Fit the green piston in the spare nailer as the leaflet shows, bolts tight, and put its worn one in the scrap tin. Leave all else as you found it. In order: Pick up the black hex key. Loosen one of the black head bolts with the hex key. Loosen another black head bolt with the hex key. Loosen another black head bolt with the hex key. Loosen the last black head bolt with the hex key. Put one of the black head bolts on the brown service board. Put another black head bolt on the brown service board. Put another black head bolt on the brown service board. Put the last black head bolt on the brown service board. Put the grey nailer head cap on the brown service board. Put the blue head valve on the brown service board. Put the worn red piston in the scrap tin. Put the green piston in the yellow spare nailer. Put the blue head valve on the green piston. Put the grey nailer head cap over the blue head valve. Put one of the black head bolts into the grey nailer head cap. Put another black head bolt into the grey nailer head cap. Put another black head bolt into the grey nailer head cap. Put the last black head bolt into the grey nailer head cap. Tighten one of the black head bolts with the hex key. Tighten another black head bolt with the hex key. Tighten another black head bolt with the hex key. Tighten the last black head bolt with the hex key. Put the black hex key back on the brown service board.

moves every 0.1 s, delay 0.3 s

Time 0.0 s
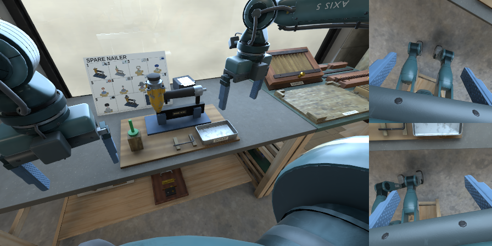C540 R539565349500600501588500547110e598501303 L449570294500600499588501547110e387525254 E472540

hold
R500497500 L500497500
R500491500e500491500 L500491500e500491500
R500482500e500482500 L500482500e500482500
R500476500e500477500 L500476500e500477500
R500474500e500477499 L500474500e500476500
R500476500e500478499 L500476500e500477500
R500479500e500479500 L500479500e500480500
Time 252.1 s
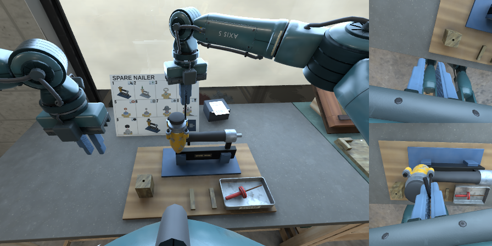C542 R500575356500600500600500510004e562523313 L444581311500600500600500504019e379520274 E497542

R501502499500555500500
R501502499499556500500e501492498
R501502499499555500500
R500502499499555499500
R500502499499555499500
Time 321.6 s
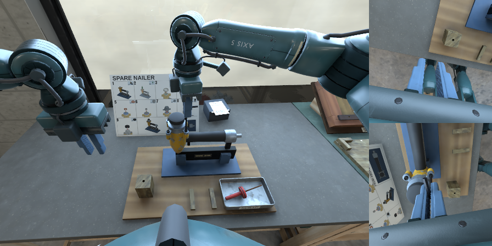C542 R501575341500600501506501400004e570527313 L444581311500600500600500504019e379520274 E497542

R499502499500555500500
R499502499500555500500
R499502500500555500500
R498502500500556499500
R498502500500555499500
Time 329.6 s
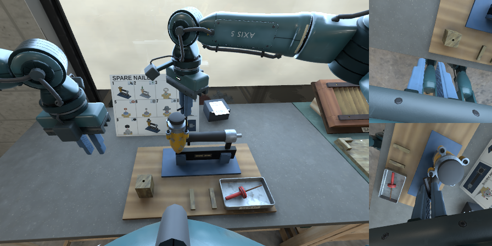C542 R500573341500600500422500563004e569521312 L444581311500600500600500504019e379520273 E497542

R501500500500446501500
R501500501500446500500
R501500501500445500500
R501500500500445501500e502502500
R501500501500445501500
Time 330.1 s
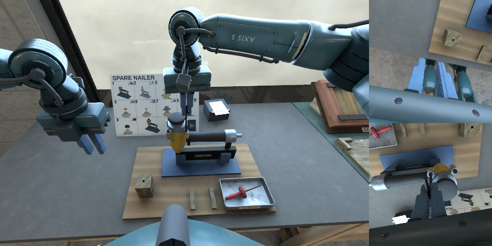C542 R501573341500600500405500467004e570524312 L444581311500600500600500504019e379520273 E497542

R501500501500445501500
R500500501500446500500
R500500501500446500500
R500500501500445501500
R500500501500445501500
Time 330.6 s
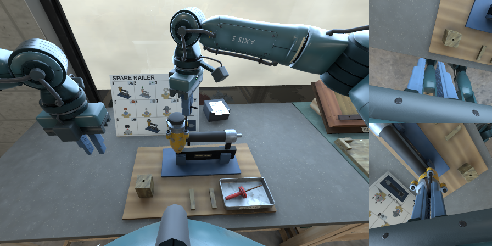C542 R501573341500600500469500405004e570526313 L444581311500600500600500504019e379520273 E497542

R500500500501445500500
R499500501500446500500
R498500501500446500500
R499500501500446501500
R500500500500445501500e500499500
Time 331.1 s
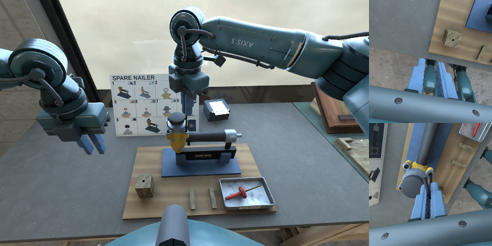C542 R501573341500600500564500424004e570529313 L444581311500600500600500504019e379520273 E497542

R499500500500445500500
R499500500500445500500
R499500500500445500500
R499500499500450500500
R499502499500468500500
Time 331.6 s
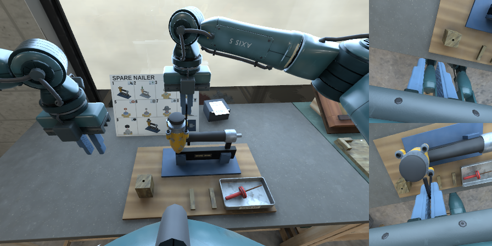C542 R500573342500600500599500514004e569530314 L444581311500600500600500504019e379520273 E497542

R499504500500488500500
R500505500
R500506500
hold
hold
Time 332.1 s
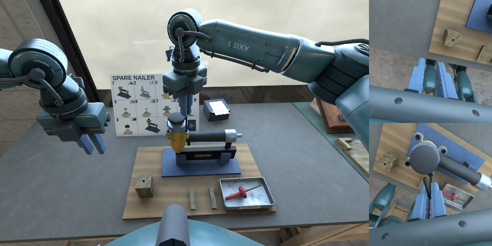C542 R500574342501600500574500567004e568532314 L444581311500600500600500504019e379520273 E497542

R501502500500522500500
R501502500500543500500
R502502501499551500500
R502502500499552500500
R501502500499553499500
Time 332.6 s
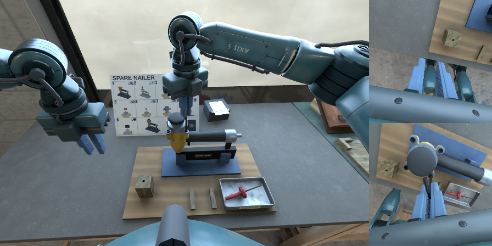C542 R500575342500600501587500550004e569532314 L444581311500600500600500504019e379520274 E497542

R501502499500553499500
R501502499500553500500
R501502499499553500500
R501502499499553500500
R501502499499552500500
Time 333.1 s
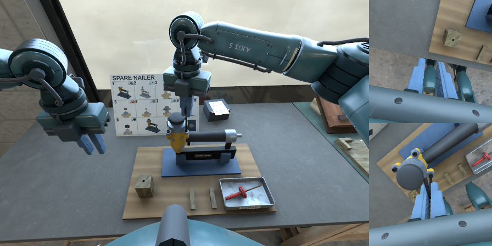C542 R501575342500600501586500449004e570531314 L444581311500600500600500504019e379520274 E497542

R500502498500553500500e502495499
R500502498500553500500
R500502499499553500500
R499502499499552500500
R499502499499552500500
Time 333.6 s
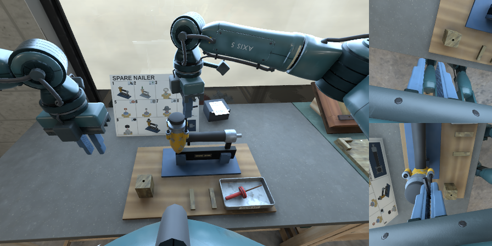C542 R501576341500600501516501401004e570530313 L444581311500600500600500504019e379520274 E497542

R499502499500553500500
R499502499500553500500
R499502499500553500500
R499502500500553500500
R499502501499553500500
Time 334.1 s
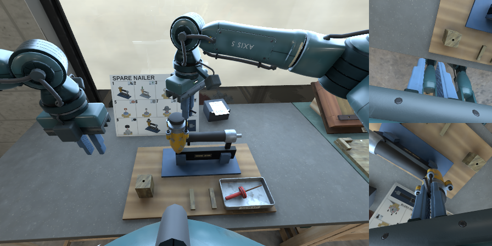C542 R501576341500600500428500431004e570528313 L444581311500600500600500504019e379520274 E497542

R498502501499553499500e499492498
R498502501500553499500
R499502501500553499500
R500502501500551500500
R500502501500538500500
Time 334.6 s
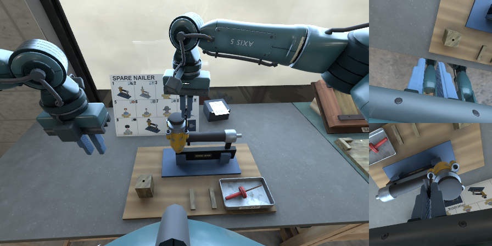C542 R500576341500600500404500529004e570524312 L444581311500600500600500504019e379520274 E497542

R500502501500523499500
R500502500500511499500
hold
hold
R501501501499496500500
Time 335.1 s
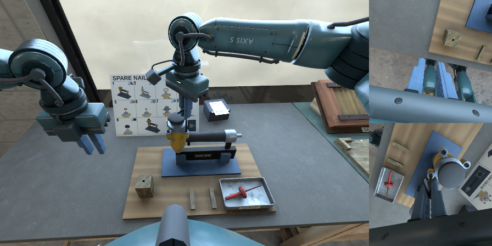C542 R500576341500600500434500575004e570522312 L444581311500600500600500504019e379520274 E497542

R501501501499490500500
R501498500500492500500
R500495500
R500492500
R500492500
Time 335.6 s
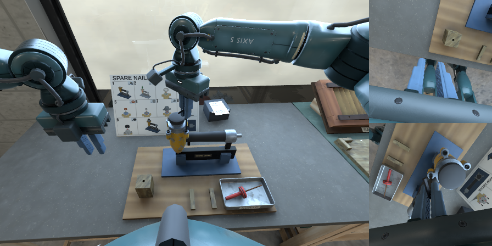C542 R500575341500600500427500568004e570523312 L444581311500600500600500504019e379520273 E497542

hold
hold
hold
R503495497500477500500
R506490494500454500500
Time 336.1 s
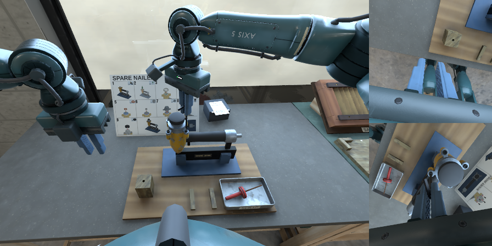C542 R500573341500600500427500568004e570521312 L444581311500600500600500504019e379520273 E497542

R508489492500445500500
R508492490500445500500
R509497485500445501500
R511502480500445501500 L502501500499498500500
R511505478500445500500 L513504498495489498500
